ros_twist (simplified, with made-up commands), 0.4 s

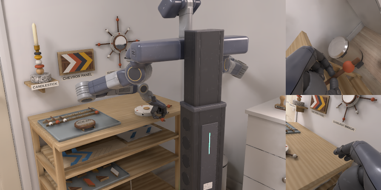R 545 -375 183, -7 59 -80, 64 64 42, 96, tips 15 -12 123, 21 106 124, 4 106 125, -13 107 122, -28 104 102. L 294 16 5, 10 1 -100, -9 100 0, 0, tips 18 -37 106, 19 -55 108, 7 -45 63, -10 -43 57, -22 -42 51. Base. Camera -1068 642 580, 90 -35 -27, -37 -93 -3

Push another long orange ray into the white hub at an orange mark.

right_twist: {linear: {x: 0.000, y: 0.000, z: 0.000}, angular: {x: 0.00, y: 0.00, z: 0.00}}
right_gripper: {position: 0.096}
right_thumb: {thumb_x: 0.000, thumb_y: 0.000, thumb_z: 0.000}
right_index: {index_x: 0.000, index_y: 0.000, index_z: 0.000}
right_middle: {middle_x: 0.000, middle_y: 0.000, middle_z: 0.000}
right_ring: {ring_x: 0.000, ring_y: 0.000, ring_z: 0.000}
right_little: {little_x: 0.000, little_y: 0.000, little_z: 0.000}
left_twist: {linear: {x: 0.014, y: 0.001, z: 0.003}, angular: {x: 0.00, y: 0.00, z: 0.00}}
left_gripper: {position: 0.000}
left_thumb: {thumb_x: 0.000, thumb_y: 0.000, thumb_z: 0.000}
left_index: {index_x: 0.000, index_y: 0.000, index_z: 0.000}
left_middle: {middle_x: 0.000, middle_y: 0.000, middle_z: 0.000}
left_ring: {ring_x: 0.000, ring_y: 0.000, ring_z: 0.000}
left_little: {little_x: 0.000, little_y: 0.000, little_z: 0.000}
cmd_vel: {linear: {x: 0.000, y: 0.000}, angular: {z: 0.000}}
